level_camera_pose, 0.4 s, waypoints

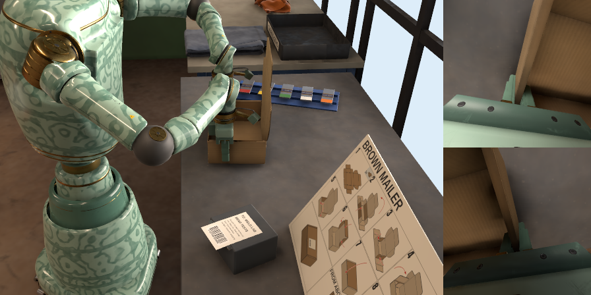R 13 763 1112, 3 100 -1, -2 -1 -100, 9. L 7 762 1357, 2 100 0, -3 0 -100, 9. Base. Camera 794, 0 55 83, 100 0 0
R503691528503600499498499400009 L502691589502600500497500400009 B500500500

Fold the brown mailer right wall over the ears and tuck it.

R518691528504600499498499400000 L517691588502600500497500400000
